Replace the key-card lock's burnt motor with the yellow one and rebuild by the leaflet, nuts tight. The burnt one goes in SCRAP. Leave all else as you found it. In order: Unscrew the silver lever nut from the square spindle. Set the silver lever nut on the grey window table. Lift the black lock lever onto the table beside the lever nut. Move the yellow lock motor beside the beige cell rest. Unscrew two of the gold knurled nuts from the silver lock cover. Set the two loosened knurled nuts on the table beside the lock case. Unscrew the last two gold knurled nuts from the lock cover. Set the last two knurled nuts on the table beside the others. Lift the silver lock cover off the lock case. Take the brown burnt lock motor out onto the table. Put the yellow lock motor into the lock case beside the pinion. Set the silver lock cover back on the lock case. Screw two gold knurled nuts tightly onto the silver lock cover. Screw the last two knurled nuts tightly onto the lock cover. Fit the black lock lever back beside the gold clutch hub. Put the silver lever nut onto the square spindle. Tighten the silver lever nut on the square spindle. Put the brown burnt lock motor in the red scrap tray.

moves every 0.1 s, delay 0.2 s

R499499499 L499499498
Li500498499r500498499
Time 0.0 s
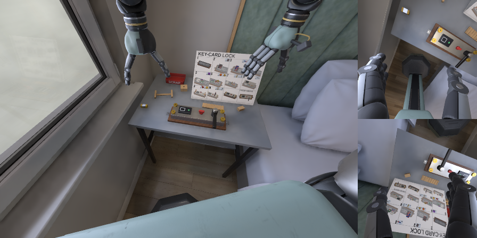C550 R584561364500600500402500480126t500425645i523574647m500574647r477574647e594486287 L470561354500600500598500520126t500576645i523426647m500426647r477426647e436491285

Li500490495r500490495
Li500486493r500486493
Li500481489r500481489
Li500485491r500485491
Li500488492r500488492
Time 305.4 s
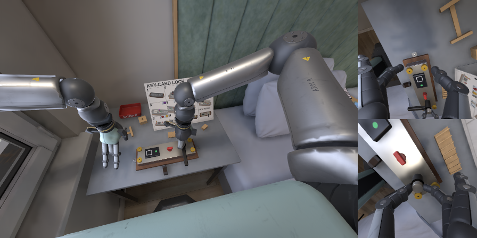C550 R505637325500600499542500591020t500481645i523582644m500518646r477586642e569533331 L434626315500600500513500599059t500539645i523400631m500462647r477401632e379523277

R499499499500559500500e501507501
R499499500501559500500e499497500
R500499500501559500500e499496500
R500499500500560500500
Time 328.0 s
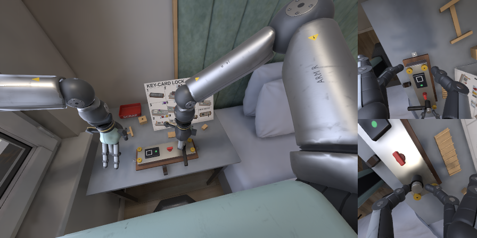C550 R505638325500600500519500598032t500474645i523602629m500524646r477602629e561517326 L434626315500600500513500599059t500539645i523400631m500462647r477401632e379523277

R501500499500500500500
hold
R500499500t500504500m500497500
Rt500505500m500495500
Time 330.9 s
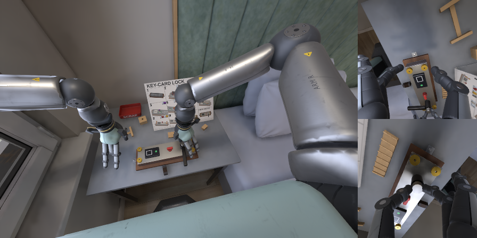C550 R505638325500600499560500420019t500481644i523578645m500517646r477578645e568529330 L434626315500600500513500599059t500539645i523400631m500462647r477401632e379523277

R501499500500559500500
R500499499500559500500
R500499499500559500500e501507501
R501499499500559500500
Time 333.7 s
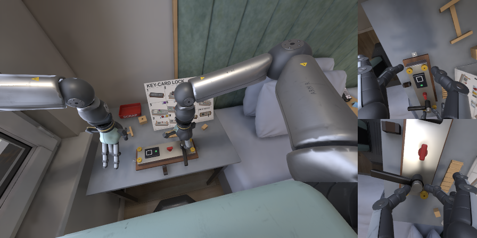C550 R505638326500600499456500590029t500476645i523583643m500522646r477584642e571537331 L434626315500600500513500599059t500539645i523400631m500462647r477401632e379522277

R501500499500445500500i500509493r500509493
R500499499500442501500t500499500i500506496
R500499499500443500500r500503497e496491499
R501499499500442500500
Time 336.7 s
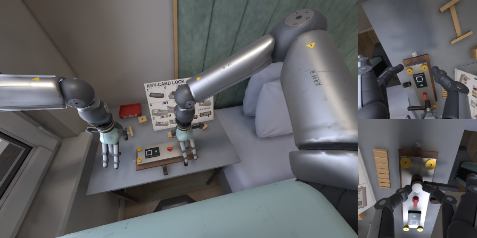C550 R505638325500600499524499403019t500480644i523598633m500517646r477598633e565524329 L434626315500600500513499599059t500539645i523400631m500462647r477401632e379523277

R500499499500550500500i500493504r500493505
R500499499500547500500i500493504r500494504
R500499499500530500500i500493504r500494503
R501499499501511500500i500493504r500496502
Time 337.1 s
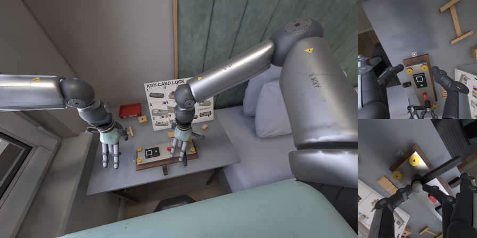C550 R505638325500600499451500413019t500481644i523590639m500517646r477591639e567527329 L434626315500600500513500599059t500539645i523400631m500462647r477401632e379523277

Ri500493504r500496502
Rr500495502
hold
Rr500496502
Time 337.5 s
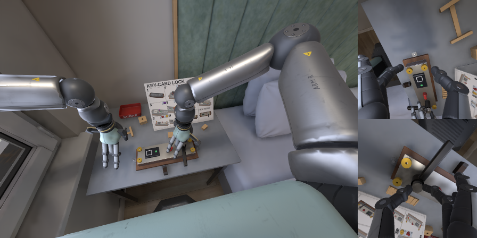C550 R505638325500600500430500429019t500481644i523582643m500518646r477585642e568529330 L434626315500600500513500599059t500539645i523400631m500462647r477401632e379523277

Ri500499500r500497502
Rt500511496m500482493r500498501
Rt500505499m500492498r500500499
Rt500499500i500501500m500500501r500502499
Rm500501500r500502499
hold
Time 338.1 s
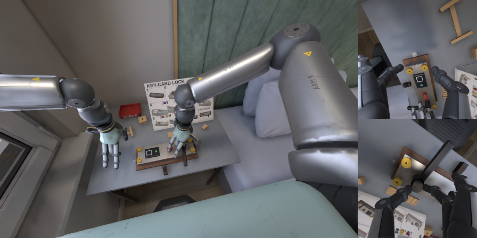C550 R505638325500600500430500429020t500480645i523578645m500518646r477578645e568529330 L434626315500600500513500599059t500539645i523400631m500462647r477401632e379523277

Rt500499499m500500499
Rt500498500m500502500
Rt500497500m500503500
hold
Rt500498500i500510494r500510494
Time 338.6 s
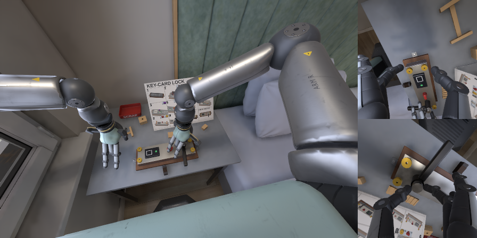C550 R505638325500600500430500429025t500478644i523579645m500521646r477580644e568529330 L434626315500600500513500599059t500539645i523400631m500462647r477401632e379523277

Rt500498500i500513492m500501500r500514492
Ri500514492m500501500r500514492
Ri500513491r500511493
Ri500510492r500509493
Ri500507494
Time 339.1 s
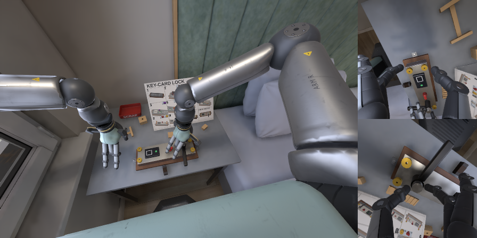C550 R505638325500600500430500429030t500475644i523591638m500523646r477593637e568529330 L434626315500600500513500599059t500539645i523400631m500462647r477401632e379523277

Rm500501500
R500501499500501500500r500502498
R500504499500502500500i500501499
Rr500502498
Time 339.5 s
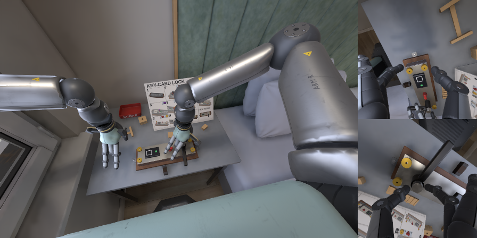C550 R505638325500600500430500429031t500475644i523601630m500523646r477601631e568529330 L434626315500600500513500599059t500539645i523400631m500462647r477401632e379523277

Rr500503497
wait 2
Rt500502500m500498500r500502498
R501500499t500505500m500494500
Rt500508500m500491500
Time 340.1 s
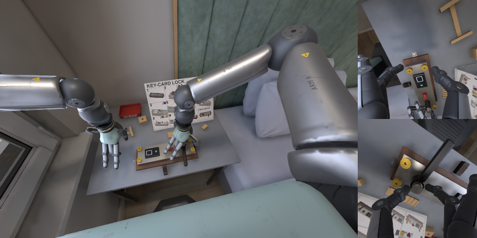C550 R505639325500600500429500430032t500475644i523602629m500524646r477600631e567530330 L434626315500600500513500599059t500539645i523400631m500462647r477401632e379523277

Rt500502500m500497499
R501499499t500505498i500497503m500492497r500501499
Rt500504499i500496504m500493498
Rt500506499i500496504m500492498r500500499
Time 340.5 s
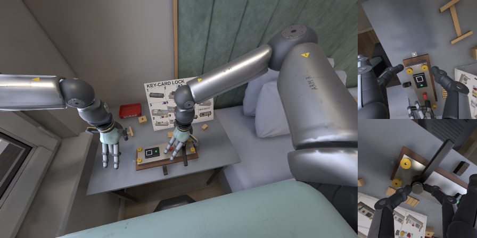C550 R505639325500600500429500430023t500479645i523602629m500519646r477600632e567530330 L434626315500600500513500599059t500539645i523400631m500462647r477401632e379523277

Rt500506499i500498502m500491498
Rt500507498m500490497r500501499
Rt500508497m500488496r500502499
R501500500500501500500t500509497m500487495
R501500500500504500500i500499501m500485495
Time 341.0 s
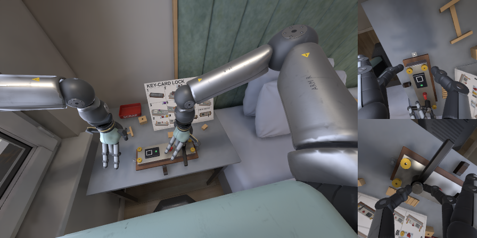C550 R505639325500600500429500430020t500480645i523599633m500518646r477596635e567530330 L434626315500600500513500599059t500539645i523400631m500462647r477401632e379523277

R500499500500508500500t500510496m500484494r500500499e499499500
R500499500500512500500t500511496m500483494r500498501
R500500500500515500500t500512496i500499501m500482494r500496503
R500500500500516500500t500513495m500481493r500495503
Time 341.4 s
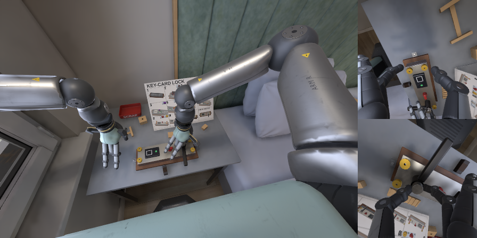C550 R505639325500600499424500435019t500481644i523598633m500517646r477597634e567530330 L434626315500600500513500599059t500539645i523400631m500462647r477401632e379523277

R501499500501516500500
R501500500501516500500t500515494i500499501m500479491r500497502
R501500500500514500500
Rt500516494i500498501m500477490r500498502
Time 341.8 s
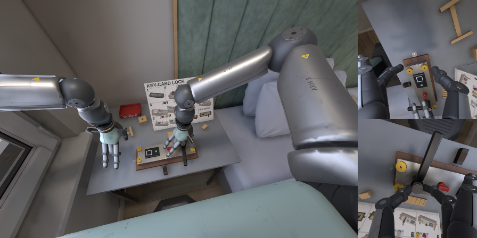C550 R505639325500600499411499454019t500481644i523597634m500517646r477592637e568531330 L434626315500600500513500599059t500539645i523400631m500462647r477401632e379523277

Rt500517493m500476489
Ri500499501m500475489r500498501
Rt500518492i500496503m500473487r500498501
R500500499501502500500
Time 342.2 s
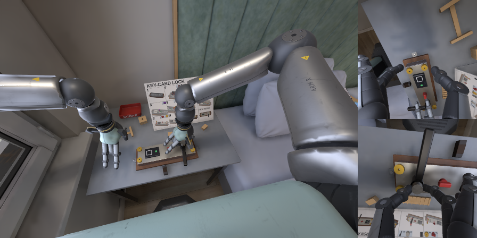C550 R505639326499600499406499465018t500481644i523594636m500517646r477590639e569532331 L434626315500600500513500599059t500539645i523400631m500462647r477401632e379523277

R500499500501504500500t500520491i500498501m500471486r500498501
R501499500500508499500i500499501e497499500
R501500500500514499500t500521490i500498501m500469484r500498501
R500499500500516500500
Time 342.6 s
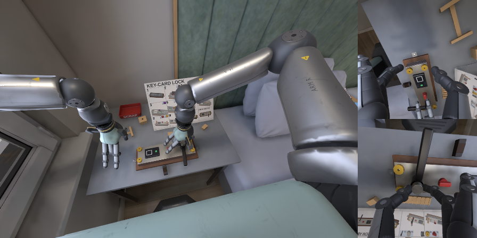C550 R505639326499600500405499468018t500481644i523591638m500517646r477588640e569532331 L434626315500600500513500599059t500539645i523400631m500462647r477401632e379523277

R501499500500510500500t500523490i500499500m500467483r500498501
Rt500523489i500498501m500466482
Rt500524489i500496502m500465481r500498502
Rt500524488i500495503m500464480
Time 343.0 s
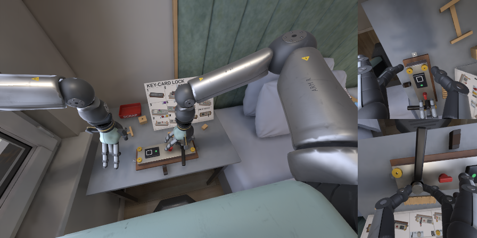C550 R505639326499600499401499485018t500481644i523589639m500517646r477586641e569533331 L434626315500600500513500599059t500539645i523400631m500462647r477401632e379522277

R500500500501502499500t500525487i500495502m500463478r500498501
R500500500501504499500
R501499501501508499500t500527486i500498501m500461477r500498501
R501499501500515499500
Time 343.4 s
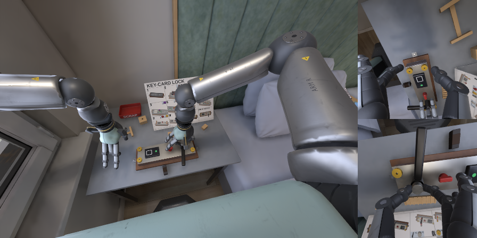C550 R504639326499600499401499486018t500482644i523584642m500517646r477584642e569533331 L434626315500600500513500599059t500539645i523400631m500462647r477401632e379522277

R501500501500517499500t500528485i500498501m500459475r500498501
hold
R501499501501503499500t500529484i500498501m500458473r500498501
Rt500530483i500498501m500457472r500498501
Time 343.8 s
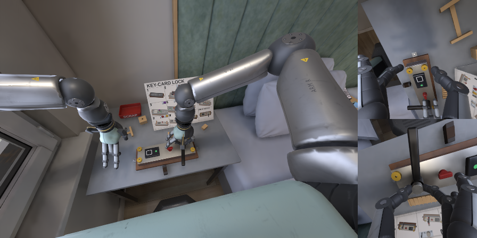C550 R504639326499600499400499504018t500482644i523582643m500517646r477582643e570534331 L434626315500600500513500599059t500539645i523400631m500462647r477401632e379523277

Rt500531483m500456471r500498501
R501499500501502499500
R501499500501505499500i500498501r500498501e495497500
R500499500500509499500
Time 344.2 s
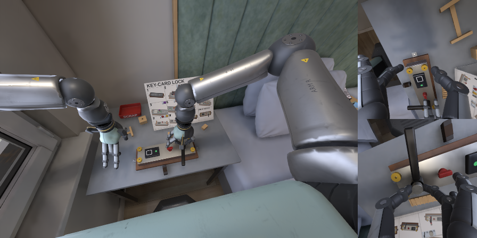C550 R504639326499600499400499506018t500482644i523580644m500517646r477580644e570534331 L434626315500600500513500599059t500539645i523400631m500462647r477401632e379523277

R500499500500515499500
R501499500501516499500
R501499500501509499500
hold
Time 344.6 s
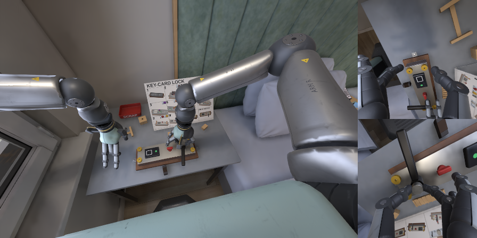C550 R504639325498600499402499522018t500482644i523578645m500517646r477578645e570534331 L434626315500600500513500599059t500539645i523400631m500462647r477401632e379523277

hold
R501499501500504498500
R501499501500508498500
R501500501500514499500
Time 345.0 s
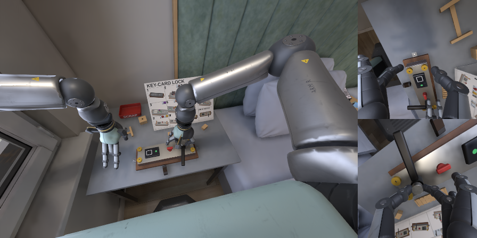C550 R505639325499600500404499526018t500482644i523578645m500517646r477578645e571535331 L434626315500600500513500599059t500539645i523400631m500462647r477401632e379523277

R501500501501518499500
R501499501501513499500
hold
R500499500500502499500
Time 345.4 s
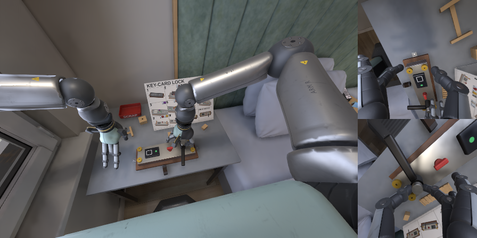C550 R504639326499600500410499544018t500482644i523578645m500517646r477578645e571536331 L434626315500600500513500599059t500539645i523400631m500462647r477401632e378523277

hold
R501499500500502499500
R500499499500504499500
R500499499500507499500
R500499499500513499500e497500501
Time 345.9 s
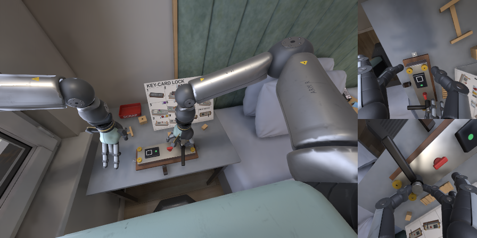C550 R504639326499600500411499546018t500482644i523578645m500517646r477578645e571536331 L434626315500600500513500599059t500539645i523400631m500462647r477401632e379523277

R500500499500518499500
R500500499500513499500
hold
hold
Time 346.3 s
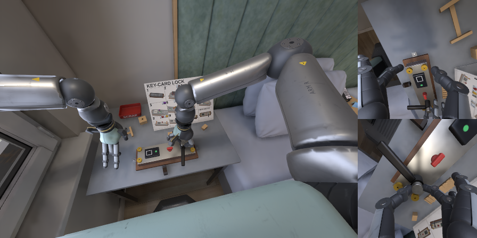C550 R504639326499600500420499560018t500482644i523578645m500517646r477578645e570537331 L434626315500600500513500599059t500539645i523400631m500462647r477401632e378523277

hold
Rt500517493m500475489
Rt500499500m500499500
Rm500501500
hold
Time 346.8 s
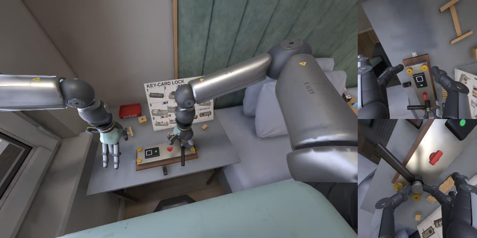C550 R505639326499600501423499563018t500482644i523578645m500517646r477578645e571537331 L434626315500600500513500599059t500539645i523400631m500462647r477401632e378523277

Rt500500499m500501500
Rm500501500
Rt500497500m500504500
R500499499t500497500m500504500
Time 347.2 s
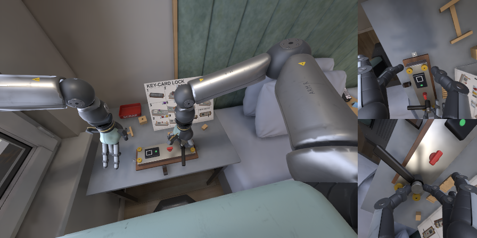C550 R505639326500600500423500564023t500479645i523578645m500519646r477578645e570537331 L434626315500600500513500599059t500539645i523400631m500462647r477401632e379523277

Rt500497500m500503500
Rt500499500m500501500
R501499499500488500500t500499500i500511494r500511494
R501499499500468500500i500517491m500501500r500515491e497493499
